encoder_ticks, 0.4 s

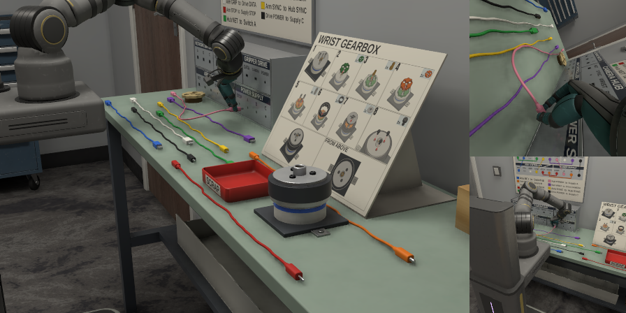R joints -30 66 -56 92 -79 -79 24, 544 28 843, 31 0 -95, 2 100 0, 1, tips 12 28 104, 13 48 106, 5 38 53. Torso joints 567. Base. Camera -74 -1542 1224, 35 89 -30, 93 -38 -4
1706,2800,1414,3097,1144,1144,2321,1,12,28,104,13,48,106,5,38,53,567,0,0,2048

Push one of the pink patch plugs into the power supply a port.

1721,2812,1420,3056,1149,1152,2334,0,15,41,100,15,35,101,5,38,53,567,0,0,2048
